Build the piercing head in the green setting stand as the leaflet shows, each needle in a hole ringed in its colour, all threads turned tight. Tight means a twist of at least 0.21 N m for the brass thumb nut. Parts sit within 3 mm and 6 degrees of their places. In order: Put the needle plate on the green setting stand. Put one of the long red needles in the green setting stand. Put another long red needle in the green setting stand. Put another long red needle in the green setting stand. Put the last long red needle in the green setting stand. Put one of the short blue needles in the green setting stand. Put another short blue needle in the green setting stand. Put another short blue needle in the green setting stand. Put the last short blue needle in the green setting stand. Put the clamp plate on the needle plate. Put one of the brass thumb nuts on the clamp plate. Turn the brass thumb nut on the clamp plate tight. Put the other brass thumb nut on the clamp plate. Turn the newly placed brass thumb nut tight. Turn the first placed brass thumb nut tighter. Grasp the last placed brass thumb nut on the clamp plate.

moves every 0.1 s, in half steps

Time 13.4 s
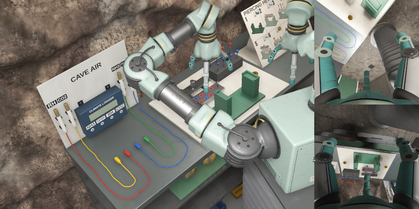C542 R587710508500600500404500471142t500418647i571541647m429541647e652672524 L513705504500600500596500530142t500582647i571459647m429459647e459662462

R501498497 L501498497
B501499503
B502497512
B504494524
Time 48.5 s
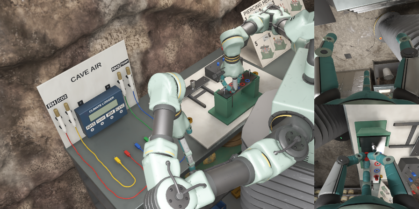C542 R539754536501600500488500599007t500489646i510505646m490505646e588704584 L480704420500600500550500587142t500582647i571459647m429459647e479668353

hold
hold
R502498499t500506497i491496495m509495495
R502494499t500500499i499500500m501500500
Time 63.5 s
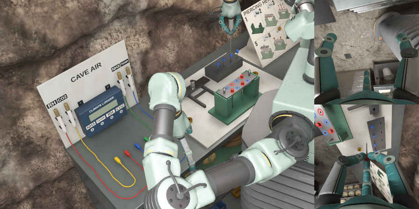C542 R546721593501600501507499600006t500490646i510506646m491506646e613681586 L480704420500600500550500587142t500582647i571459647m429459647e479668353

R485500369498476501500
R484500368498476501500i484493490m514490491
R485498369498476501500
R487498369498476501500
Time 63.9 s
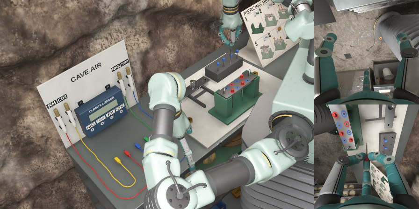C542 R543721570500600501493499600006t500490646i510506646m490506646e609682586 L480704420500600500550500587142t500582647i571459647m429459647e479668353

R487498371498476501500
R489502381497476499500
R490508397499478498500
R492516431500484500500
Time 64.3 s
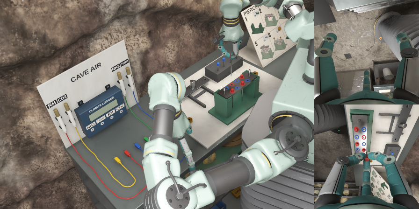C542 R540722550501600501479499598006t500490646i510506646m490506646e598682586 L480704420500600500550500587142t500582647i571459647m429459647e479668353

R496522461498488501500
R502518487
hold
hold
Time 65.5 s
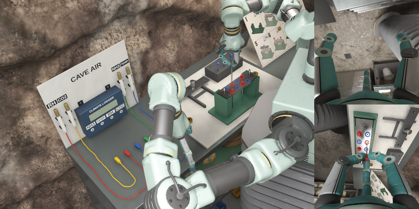C542 R540730548501600500475500597006t500490646i510506646m490506646e596688586 L480704420500600500550500587142t500582647i571459647m429459647e479668353

hold
hold
hold
R501510497
R501528497
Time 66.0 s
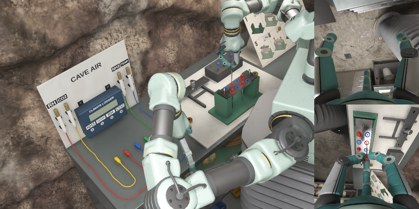C542 R540731548501600500475500597006t500490646i510506646m490506646e596689586 L480704420500600500550500587142t500582647i571459647m429459647e479668353

R501556497
R502580499
R501592497
R501592497
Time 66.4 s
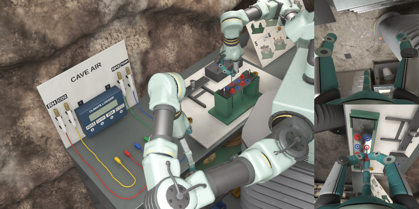C542 R540743548501600500475500597006t500490646i510506646m490506646e597695586 L480704420500600500550500587142t500582647i571459647m429459647e479668353

R501574497
R502552499
R502526499
hold
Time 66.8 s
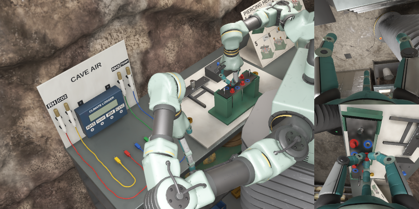C542 R540754548501600500475500597006t500490646i510506646m490506646e598701586 L480704420500600500550500587142t500582647i571459647m429459647e479668353

hold
hold
hold
R502498499t500506497i492496496m508495496
R502496499t500501500i499500500m501500500
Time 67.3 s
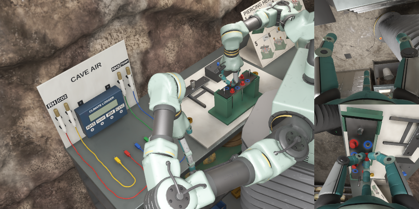C542 R540754547501600500475500597007t500489646i510506646m490506646e598701586 L480704419500600500550500587142t500582647i571459647m429459647e479668353

R502486499t500499500i501501500m499501500
R503472501500502500500t500497500i502501500m498501500
R500446506501506502500t500496499i503502499m497501499
R500430517501514502500t500494500i505503500m495502500
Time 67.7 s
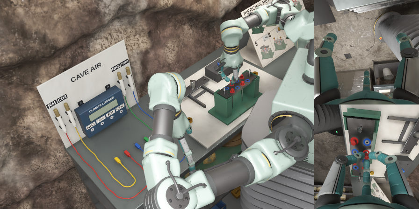C542 R540748548500600500477500597013t500486646i513508646m488507646e598699586 L480704420500600500550500587142t500582647i571459647m429459647e479668353

R494438547501526502500i504502500
R489460576500536500500
R485482599500542500500m499501500
R484494608500544500500t500499500i500500501m499501500
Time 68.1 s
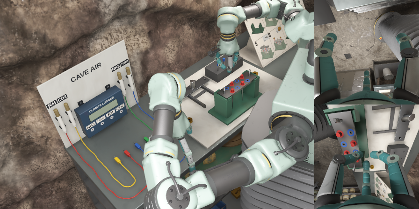C542 R537742561500600500498500600021t500482646i516509646m484509647e601694587 L480704419500600500550500587142t500582647i571459647m429459647e479668353

R482498609502544499500
R483500606502544499500
R483500606503544501500
R483502606501544502500
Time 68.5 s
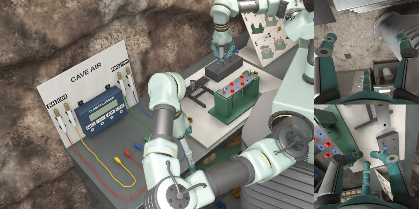C542 R534742580500600500525500597022t500481646i516509647m483509647e603694587 L480704420500600500550500587142t500582647i571459647m429459647e479668353

R484510604501542502500
R485524595503542501500
R490550567502544499500
R495572538502542499500e486548497
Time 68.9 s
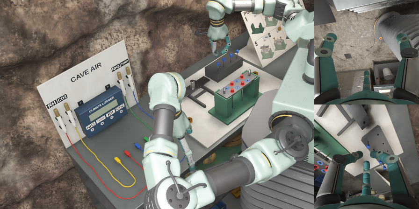C542 R531748596500600500549500587022t500481646i516509647m483509647e601695587 L480704420500600500550500587142t500582647i571459647m429459647e479668353

R498578513501530502500
R501570502503516501500
R501550497
R501536497500502500500
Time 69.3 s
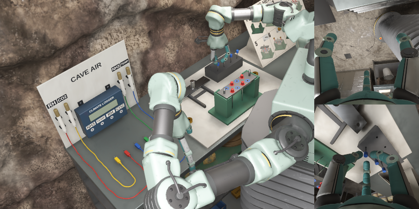C542 R531760597500600501558499581022t500481646i516509647m483509647e601703586 L480704420500600500550500587142t500582647i571459647m429459647e479668353

R501520497
hold
hold
hold
R503498497t500504500i496498500m504498500
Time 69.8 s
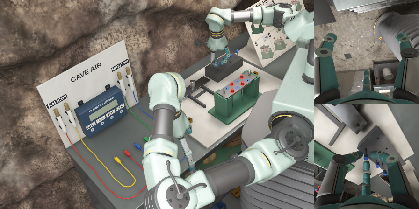C542 R531762597500600500558500581022t500481646i516509647m483509647e601705586 L480704420500600500550500587142t500582647i571459647m429459647e479668353

R503500497i495497500
Rt500505500i495497500m505498500
R501502497t500505500i495497500m505497500
Rt500504500i495497500m505497500
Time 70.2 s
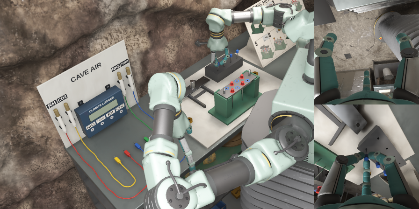C542 R531763596500600500558500581010t500487647i511506647m488507647e601705586 L480704420500600500550500587142t500582647i571459647m429459647e479668353

R501498497t500505500i495497499m505497499
R501484497t500502499i495497497m504497498
R501468497t500507496i489494493m510494494
R502436499501496502500t500512493i484491489m516491489
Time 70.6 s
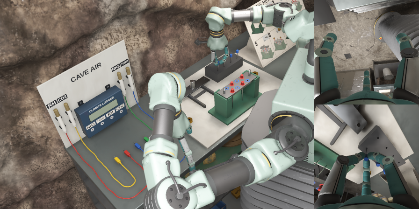C542 R531760596500600500558500581007t500488646i509505647m490506647e601704586 L480704420500600500550500587142t500582647i571459647m429459647e479668353

R504408499501492502500t500513493i484491489m517491489
R503382497500482500500
R504368492500470500500m515492490
R511368477502462499500
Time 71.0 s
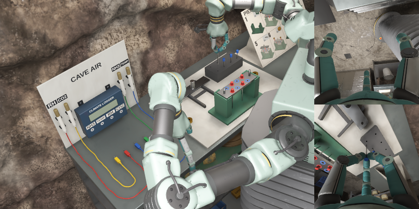C542 R531740596499600500548500588006t500488646i509505646m490506646e601694587 L480704420500600500550500587142t500582647i571459647m429459647e479668353

R525380457502460499500
R544412427500462500500
R559446404499462498500
R568476388499460498500
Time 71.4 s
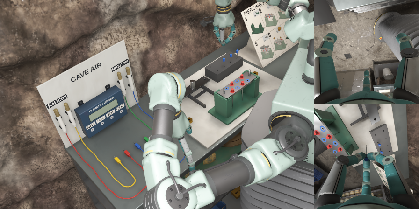C542 R539726583500600501526499597006t500488646i509505646m490506646e606685587 L480704420500600500550500587142t500582647i571459647m429459647e479668353

R572492380499460498500
R571498379497460499500
R572500380497462499500
R566504389499462498500e517510500
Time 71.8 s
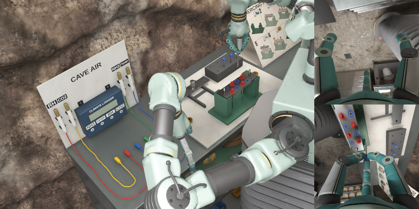C542 R551726563500600501502499600006t500488646i509505646m490506646e614686586 L480704420500600500550500587142t500582647i571459647m429459647e479668353

R559508400500462500500e509514501
R541518430498470501500
R524524460497480499500
R509520484497490499500
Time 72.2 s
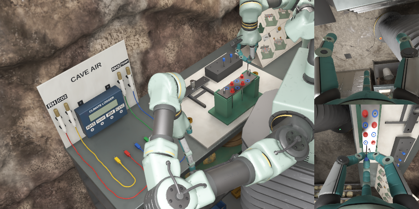C542 R557729551500600501485499599006t500488646i509505646m490506646e615688586 L480704419500600500550500587142t500582647i571459647m429459647e479668353

R504510494
hold
hold
hold
R502510499
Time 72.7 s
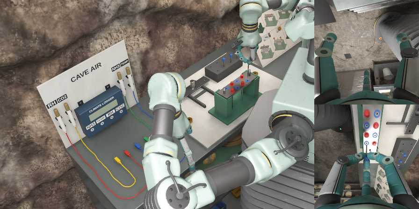C542 R558730551500600501483499599006t500488646i509505646m490506646e615689586 L480704420500600500550500587142t500582647i571459647m429459647e479668353

R502520499
R502528499
R503526497
hold
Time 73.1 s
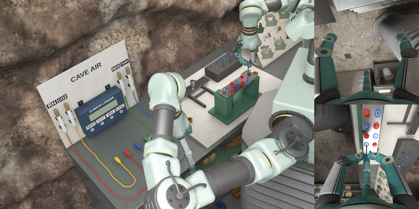C542 R558734551500600500483500599006t500488646i509505646m490506646e616691586 L480704420500600500550500587142t500582647i571459647m429459647e479668353

R501506497
R502500499
hold
hold
R502508499
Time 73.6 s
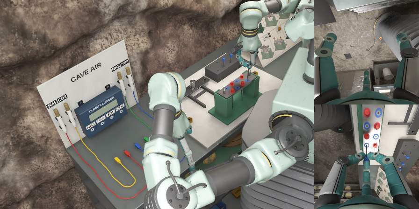C542 R558735551500600500483500599006t500488646i509505646m490506646e616691586 L480704420500600500550500587142t500582647i571459647m429459647e479668353

R502520499
R500544500
R500562500
R500574500
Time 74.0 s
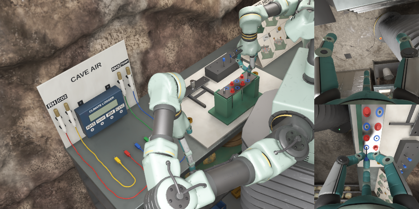C542 R557742551500600500483500599006t500488646i509505646m490506646e617694586 L480704420500600500550500587142t500582647i571459647m429459647e479668353

R503572501
R503558501
R504538499
R501520497
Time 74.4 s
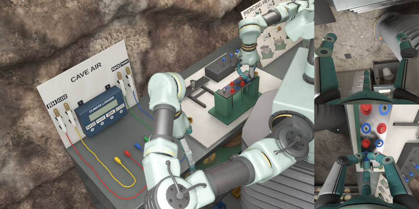C542 R557753552500600500483500599006t500488646i509505646m490506646e618699586 L480704420500600500550500587142t500582647i571459647m429459647e479668353

hold
R502500499
Rt500512493i486491491
hold
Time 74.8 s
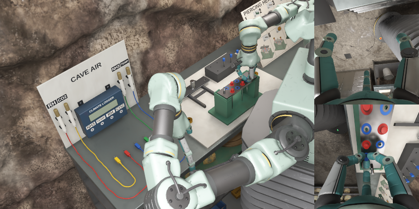C542 R557754551500600500483499599006t500489646i509505646m490506646e618699586 L480704419500600500550500587142t500582647i571459647m429459647e479668353

Rt500509495i489493493m511493493
R502498499t500503499i496498498m504498498
R502494499t500499500i501501500m499500500
R502484499t500498500i502501500m498501500
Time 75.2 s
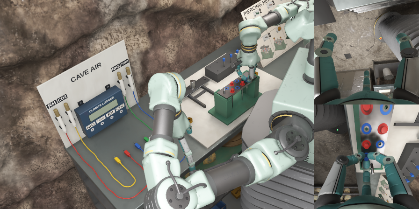C542 R557754552500600500483500599009t500487646i510506647m489506646e619699586 L480704420500600500550500587142t500582647i571459647m429459647e479668353

R502470499t500497500i503502500m497502500
R498446507500504500500t500496500i503502500m497502500
R495430521500508500500t500495500i505503500m496503500
R483438553500522500500m497502500
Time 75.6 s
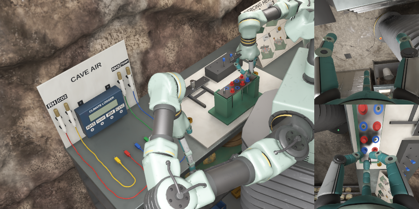C542 R557745554500600501486499599018t500482646i514508646m485509646e618696586 L480704420500600500550500587142t500582647i571459647m429459647e479668353

R472462582500534500500
R463486605500544500500i502501500
R462496612500546500500
R462500614500548500500
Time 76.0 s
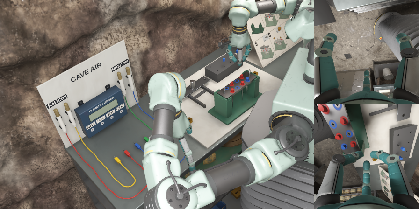C542 R550742572500600500512500599022t500481646i516509646m484509646e619694586 L480704420500600500550500587142t500582647i571459647m429459647e479668353

R462500614500548500500
R462500612503548501500
R464500611503548501500
R462508607503548501500
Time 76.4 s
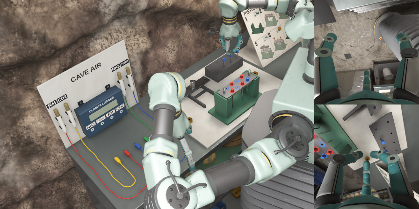C542 R543743592500600499540500592022t500481646i516509646m484509646e614694587 L480704420500600500550500587142t500582647i571459647m429459647e479668353

R467520601502546499500
R475548573502544499500
R486572543502538499500
R495580517503526501500
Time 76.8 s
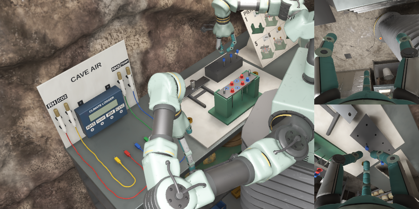C542 R539752604501600500562500578022t500481646i517509646m484509646e607697587 L480704420500600500550500587142t500582647i571459647m429459647e479668353

R499572503503514501500
R503554497
R502538495
R501520497
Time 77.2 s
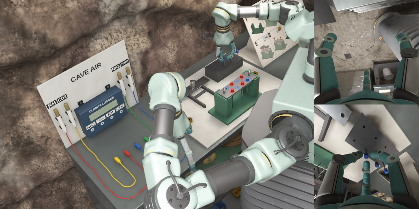C542 R539761604501600500565499576022t500481646i517509646m484509646e607702586 L481704420500600500550500587142t500582647i571459647m429459647e479668353

hold
hold
hold
R503498497t500503500i497498500m503498500
R503500497t500504500i496498500m504498500
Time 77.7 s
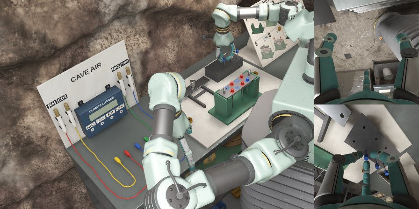C542 R539762604500600500565499576021t500481646i516509646m484509646e607703586 L480704420500600500550500587142t500582647i571459647m429459647e479668353

R503502497i496498500m504498500
R501502497t500504500i496498500m504498500
Rt500504500i496498500m504498500
R501496497t500504500i496498500m504498500
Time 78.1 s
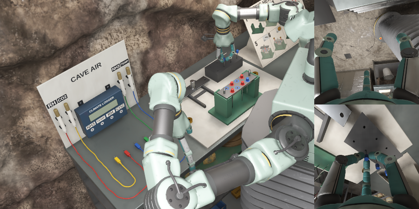C542 R539763604500600500565499576011t500487646i512507647m489507647e608703586 L480704420500600500550500587142t500582647i571459647m429459647e479668353

R501486497t500504500i496497500m504497500
R501470497t500502499i496498498m504498498
R502444499500492500500t500506496i490494494m510494494
R502418499498484501500t500511493i485491489m515491489
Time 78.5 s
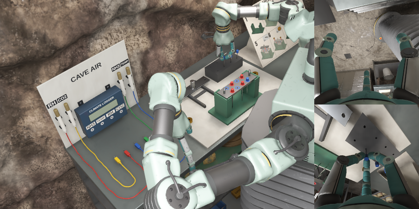C542 R539759604500600500564499577008t500488646i510506647m490506647e608701587 L480704420500600500550500587142t500582647i571459647m429459647e479668353

R502400499498472501500t500512493i484491489m516491489
R503392497500462500500i485492490
R502392493500456500500
R503394486500454500500
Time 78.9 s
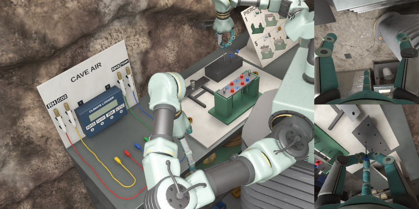C542 R539742604500600500548500588006t500488646i509505646m491505646e607693587 L480704420500600500550500587142t500582647i571459647m429459647e479668353

R504404464500454500500
R507418442500454500500
R511444417500454500500
R511468402500454500500
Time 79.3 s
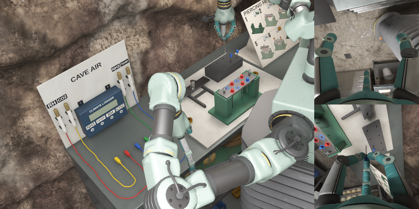C542 R540727596500600500522500598006t500488646i509505646m491505646e608685587 L480704420500600500550500587142t500582647i571459647m429459647e479668353

R513486395500454500500
R512494393500456500500
R512498393498456501500
R512498392497456499500
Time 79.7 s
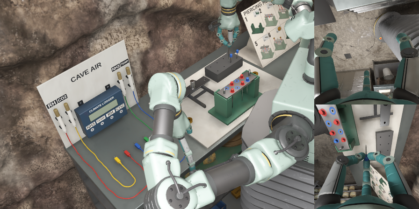C542 R542726578499600501494499600006t500488646i509505646m491505646e610684587 L480704420500600500550500587142t500582647i571459647m429459647e479668353

R512498392497454499500e475508501
R512498392499454498500
R512498393500454500500
R512498393500454500500
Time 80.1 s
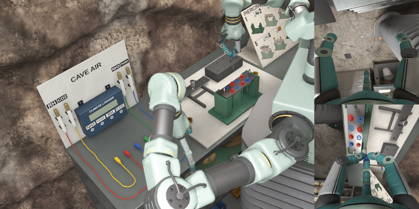C542 R544726559500600500467500594006t500488646i509505646m491505646e605685587 L480704420500600500550500587142t500582647i571459647m429459647e479668353

R512502398498454501500
R512508409498456501500
R508516435498462501500
R506522464500468500500
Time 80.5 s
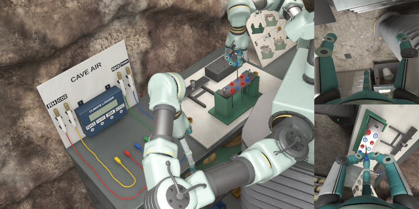C542 R545727543499600500443499582006t500488646i509505646m491505646e598685586 L480704419500600500550500587142t500582647i571459647m429459647e479668353

R503518486
hold
R502500499498498501500
hold
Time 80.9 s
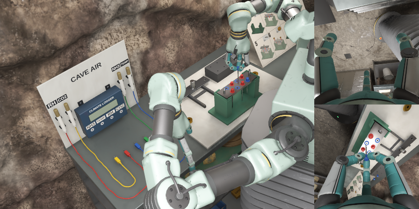C542 R545730541500600500436500577006t500488646i509505646m491505646e597686586 L480704420500600500550500587142t500582647i571459647m429459647e479668353

hold
R500510500
R496522501i486491491
R496530501
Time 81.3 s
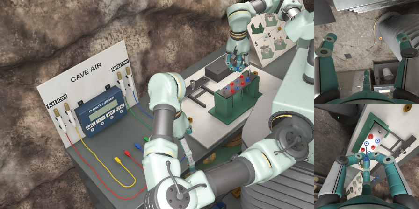C542 R545731541500600500436500577006t500488646i509505646m491505646e597688586 L480704419500600500550500587142t500582647i571459647m429459647e479668353

R498526501
R502516499
hold
hold
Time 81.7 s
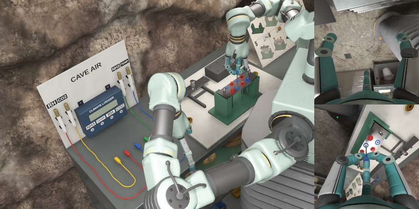C542 R544735541500600500436500577006t500488646i509505646m491505646e597690586 L480704420500600500550500587142t500582647i571459647m429459647e479668353

hold
R502508499
R502520499
R504544499
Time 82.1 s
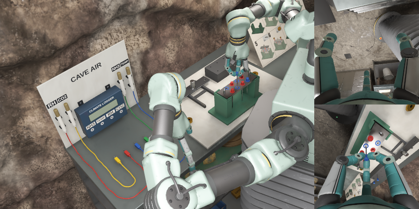C542 R544737541500600500436500577006t500488646i509505646m491505646e597691586 L480704419500600500550500587142t500582647i571459647m429459647e479668353

R504562499
R504574499
R504572501
R504558501
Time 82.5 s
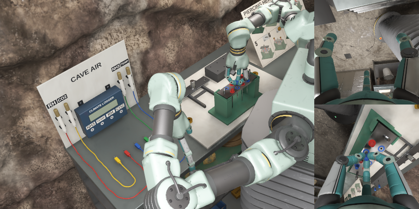C542 R545750541500600500436500577006t500488646i509505646m491505646e598697586 L480704420500600500550500587142t500582647i571459647m429459647e479668353

R504540499
R503520497
hold
hold
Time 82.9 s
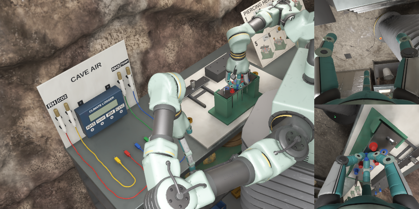C542 R545754541500600500436500577006t500488646i509505646m491505646e599700586 L480704420500600500550500587142t500582647i571459647m429459647e479668353

R502498499
hold
Rt500509496i489494494m511493494
Rt500503499i496498498m504498498
R502494499t500499500i501500500m499500500
R502484499t500498500i502501500m498501500
